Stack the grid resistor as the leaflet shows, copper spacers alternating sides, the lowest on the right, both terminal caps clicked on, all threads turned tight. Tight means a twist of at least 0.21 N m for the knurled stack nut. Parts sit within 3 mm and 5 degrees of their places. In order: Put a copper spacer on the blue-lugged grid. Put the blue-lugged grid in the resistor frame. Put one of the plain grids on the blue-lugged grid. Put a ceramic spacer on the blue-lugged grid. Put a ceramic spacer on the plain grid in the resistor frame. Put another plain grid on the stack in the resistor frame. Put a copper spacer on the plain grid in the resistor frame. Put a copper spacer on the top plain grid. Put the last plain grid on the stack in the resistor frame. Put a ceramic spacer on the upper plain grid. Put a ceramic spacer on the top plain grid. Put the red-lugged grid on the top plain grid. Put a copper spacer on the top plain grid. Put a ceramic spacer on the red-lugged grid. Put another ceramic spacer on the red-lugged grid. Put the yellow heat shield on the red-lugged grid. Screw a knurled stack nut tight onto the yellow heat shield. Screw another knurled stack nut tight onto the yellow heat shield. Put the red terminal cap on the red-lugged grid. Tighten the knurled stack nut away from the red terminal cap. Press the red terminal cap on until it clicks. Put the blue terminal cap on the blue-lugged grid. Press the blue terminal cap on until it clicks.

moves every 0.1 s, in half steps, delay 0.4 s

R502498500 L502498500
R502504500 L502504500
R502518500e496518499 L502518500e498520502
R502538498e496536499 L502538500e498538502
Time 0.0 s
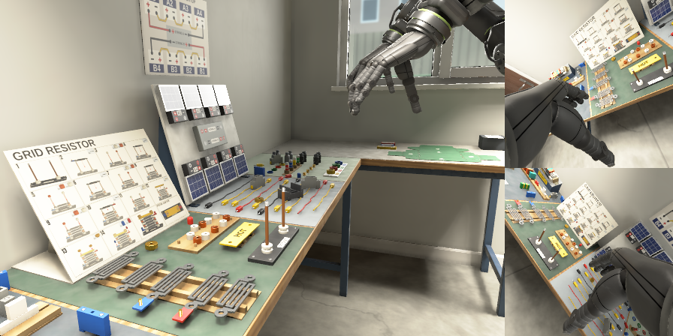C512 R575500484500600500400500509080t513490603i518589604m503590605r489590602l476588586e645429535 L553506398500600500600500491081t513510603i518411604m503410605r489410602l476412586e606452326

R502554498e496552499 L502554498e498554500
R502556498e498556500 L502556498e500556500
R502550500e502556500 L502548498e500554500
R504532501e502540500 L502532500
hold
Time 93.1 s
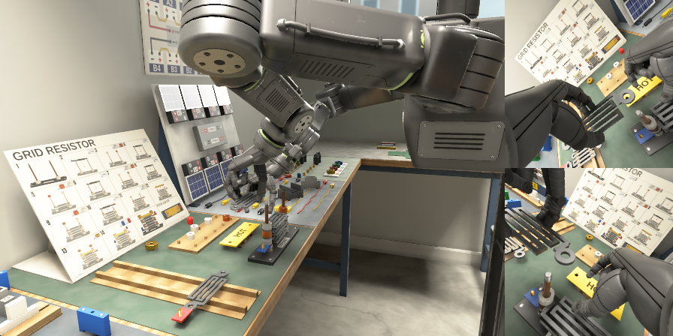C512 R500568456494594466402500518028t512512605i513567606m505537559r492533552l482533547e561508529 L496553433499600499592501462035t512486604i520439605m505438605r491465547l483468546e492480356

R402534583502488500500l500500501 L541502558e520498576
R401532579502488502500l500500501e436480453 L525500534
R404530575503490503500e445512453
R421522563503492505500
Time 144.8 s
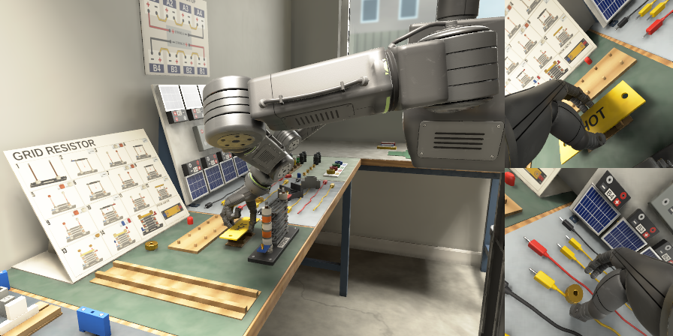C512 R502580539500600500408500540052t513507605i520572606m505571605r492534555l482533550e588498543 L490581464500600500592500461041t512488605i519435605m505435605r492466551l482466546e492507388

L573416467e520396511
L586446463e521426517
L579476466r499499499l500499499e523446527
L563496473e523456534
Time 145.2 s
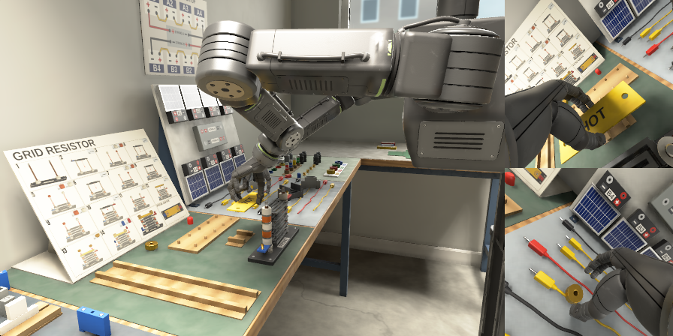C512 R502580539500600500408500540052t513507605i520572606m505571605r492534555l482533550e588498543 L496562462500600501592501461041t512488605i519435605m505435606r492466549l482466544e491488389

L541504482e517472526
L521502490
Lr500499499
hold
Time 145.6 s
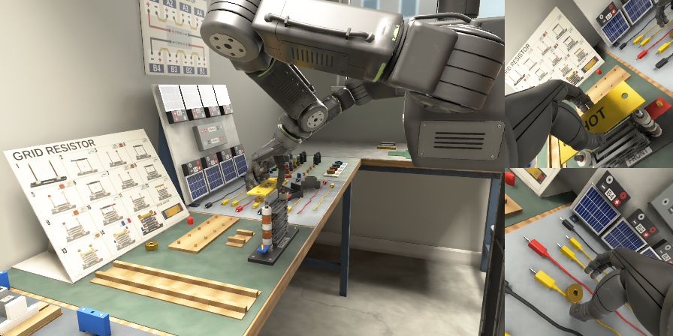C512 R502580539500600500408500540052t513507605i520572606m505571605r492534555l482533550e588498543 L508553457500600501592501461041t512488604i519435605m505435606r492466548l482466543e495472391

hold
R501510496t500505500i500496500m500495500
R502522498
R500532498t500505500i500496500m500495500
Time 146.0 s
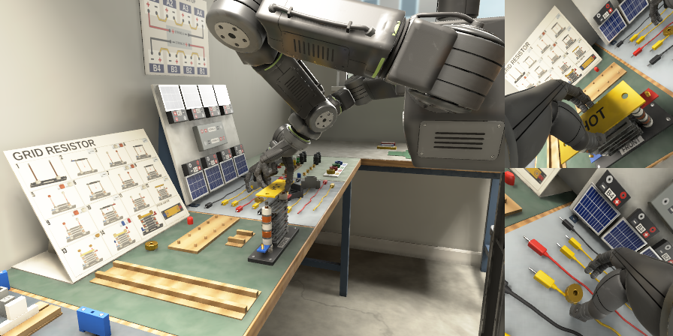C512 R502580539500600500408500540052t513507605i520572606m505571605r492534555l482533550e588498543 L512554456500600500592500461041t512488604i519435605m505435606r491465547l482465543e497469395

R501534496t500504500i500495500m500495500
R501530496t500504500i500495500m500495500
R503522497t500504500i500495500m500495500
Rt500504500i500494500m500495500
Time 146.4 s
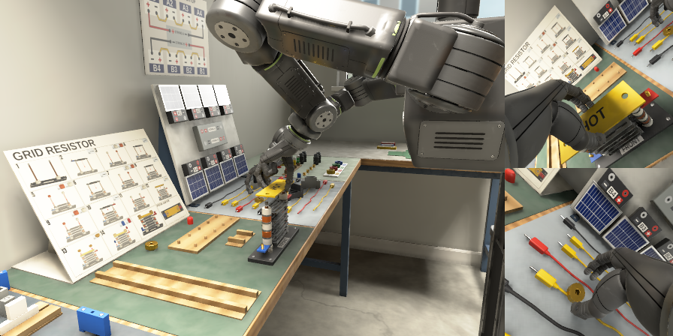C512 R502582539500600500408500540046t513510605i520569606m505568605r492534555l482533550e587499543 L512554456500600500592500461041t512488604i519435605m505435606r491465547l482465542e497469395

Rt500504500i500494500m500495500
R500500498t500504500i500494500m500495500
Rt500504500i500494500m500495500
Rt500505500i500494500m500495500
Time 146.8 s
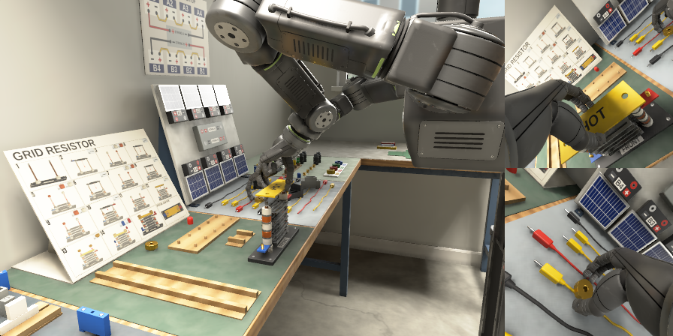C512 R502588539500600500408500540034t513515605i520563606m505561605r492534555l482533550e586502542 L511554456500600500592500461041t512488604i519435605m505435606r491465547l482465542e497469395

R500496498t499500500i500494500m500500499
R502480498t500506499i500497499m500498499
R502458498500498500500t501513497i499495498m500495498r500500498l500500499e509476504
R503422497t502518495i499494497m500492497l500500498e519458508
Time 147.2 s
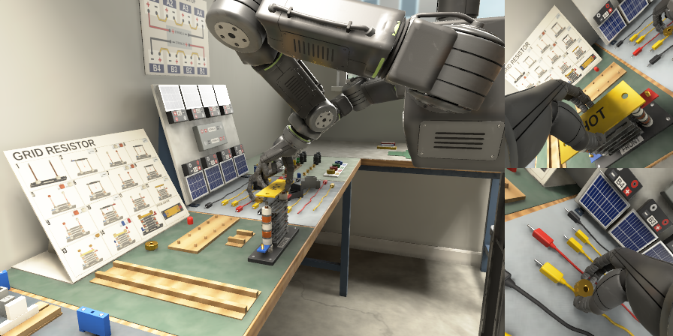C512 R502588539500600500408500540025t513519605i520556606m505556606r492534555l482533550e586502542 L512554456500600500592500461041t512488604i519435605m505435606r491465547l482465542e497469395

R502394492r500500497e522444511
R506384471500492500500t501517495i499492497m500491496l501500498
R514388444500482500500t501517495r500500498l501501498
R522408409500470500500r500500498
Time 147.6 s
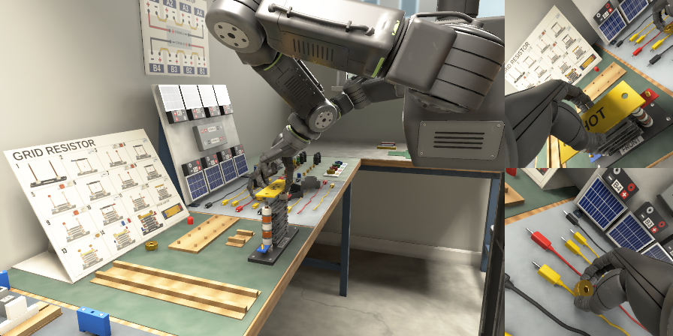C512 R502586539500600500408500540022t513519605i520554606m505556605r492534555l482533549e587501543 L511554456500600500592500461041t512488604i519435605m505435606r491465547l482465542e497469395

R527430383500460500500m499491497r500500498l500500498
R531448366500454500500e504478499
R530456359498452500500r500500498l500500498
R530458359498454500500
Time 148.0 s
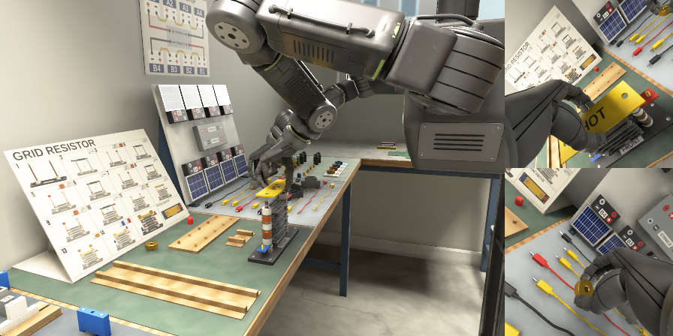C512 R503567534500600500406500534021t513521604i520553605m506555605r492534552l483534546e592493544 L511554456500600500592500461041t512488604i519435605m505435606r491465547l482465542e497469394

R531462366498456500500
R527468387498462500500r500501498l500501499
R521476412500470500500
R513484448
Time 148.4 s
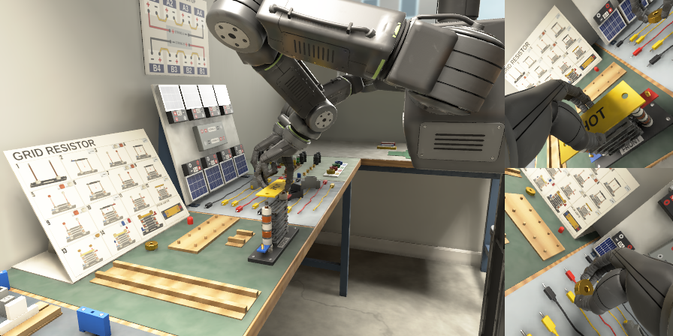C512 R507559517499600500401499514021t513521604i520553605m505555605r492534550l482533545e594489545 L512554456500600500592500461041t512488604i519435605m505435606r491465547l482465542e497469394

hold
R503496488
R501498494498498500500
hold
